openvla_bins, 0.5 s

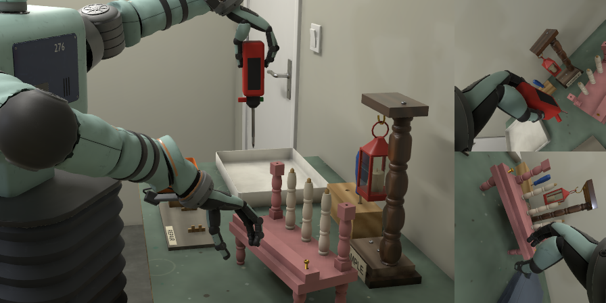R 21 161 1021, 31 95 4, 79 -28 55, 46, tips 13 10 104, 17 69 105, 3 68 105. L 56 -180 1205, 0 95 30, -99 5 -15, 37, tips 11 -11 105, 17 -59 105, 5 -61 104. Base. Camera 1415, 0 -96 -30

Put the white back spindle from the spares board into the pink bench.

166 109 179 171 148 181 145 128 128 128 128 128 128 128 128 128 128 128 128 128 128 128 67 129 127 127 128 128 128 127 128 128 128 128 128
